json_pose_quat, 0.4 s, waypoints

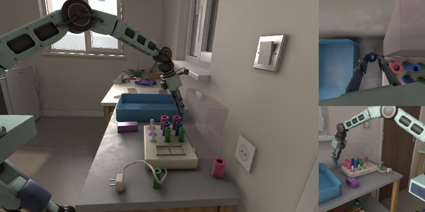R 692 358 127, 40 12 -91, 28 -96 -1, 31. Base. Camera 504 -469 415, 9 94 -32, 100 -8 5
{"arm": {"position": [0.692, 0.358, 0.127], "rotation": [0.035, -0.967, -0.137, -0.210], "gripper": 0.031}, "base": [0.000, 0.000, 0.000]}

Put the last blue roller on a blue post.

{"arm": {"position": [0.589, 0.271, 0.188], "rotation": [0.021, -0.963, -0.165, -0.211], "gripper": 0.025}}
